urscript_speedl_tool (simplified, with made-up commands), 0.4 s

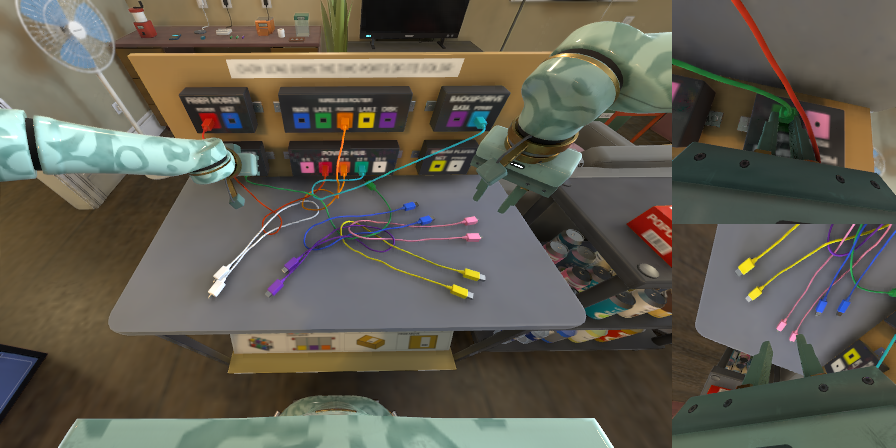R 280 298 296, 14 98 14, -73 1 68, 34. L -243 398 515, -3 66 75, -100 -2 -3, 16. Base. Head 0 51. Camera 477, 0 78 63, 100 0 0

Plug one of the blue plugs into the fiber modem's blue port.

right: speedl(in_tool([0.000, 0.000, 0.000, 0.00, 0.00, 0.00]), a=5)
right: rq_move(176)
left: speedl(in_tool([0.000, 0.000, 0.000, -0.01, -0.01, 0.00]), a=5)
left: rq_move(176)
set_base([-0.001, 0.000, 0.002])
set_head([0.00, 0.00])
